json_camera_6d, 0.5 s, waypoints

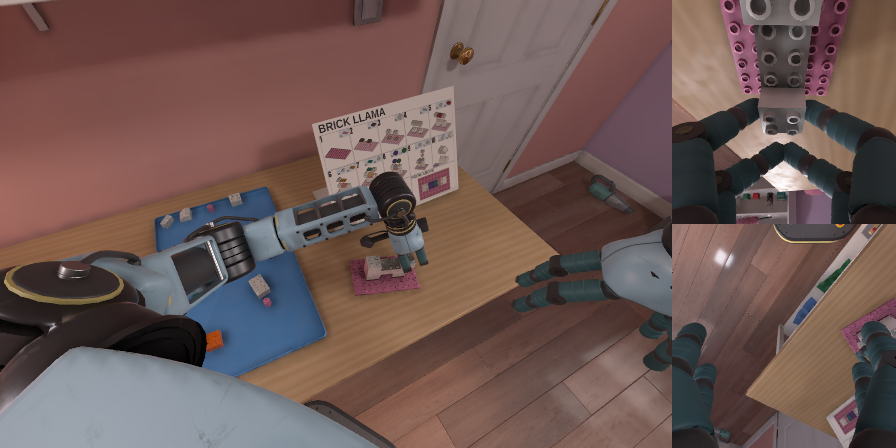R 288 106 327, 0 62 79, -88 -37 30, 112, tips 19 -66 131, 19 66 131, -19 66 131, -19 -66 131. L 178 75 665, 36 56 75, -12 -77 63, 24, tips 18 19 130, 19 -22 130, -19 -5 125, -19 5 125. Base. Camera 643, 0 -62 -79
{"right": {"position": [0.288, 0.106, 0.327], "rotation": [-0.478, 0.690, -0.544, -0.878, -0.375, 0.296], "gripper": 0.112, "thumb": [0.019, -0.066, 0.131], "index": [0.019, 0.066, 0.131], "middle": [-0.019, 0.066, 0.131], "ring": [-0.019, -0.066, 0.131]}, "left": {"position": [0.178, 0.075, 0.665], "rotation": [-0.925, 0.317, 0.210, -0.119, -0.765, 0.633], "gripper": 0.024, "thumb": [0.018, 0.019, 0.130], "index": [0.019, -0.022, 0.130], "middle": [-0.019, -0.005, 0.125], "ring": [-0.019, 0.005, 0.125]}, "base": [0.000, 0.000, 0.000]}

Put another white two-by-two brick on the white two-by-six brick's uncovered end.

{"right": {"position": [0.289, 0.105, 0.328], "rotation": [-0.478, 0.689, -0.544, -0.878, -0.375, 0.296], "gripper": 0.112, "thumb": [0.019, -0.066, 0.131], "index": [0.019, 0.066, 0.131], "middle": [-0.019, 0.066, 0.131], "ring": [-0.019, -0.066, 0.131]}, "left": {"position": [0.179, 0.074, 0.665], "rotation": [-0.924, 0.318, 0.210, -0.119, -0.765, 0.633], "gripper": 0.029, "thumb": [0.018, 0.023, 0.130], "index": [0.019, -0.025, 0.130], "middle": [-0.019, -0.009, 0.126], "ring": [-0.019, 0.008, 0.126]}, "base": [0.000, 0.000, 0.000]}
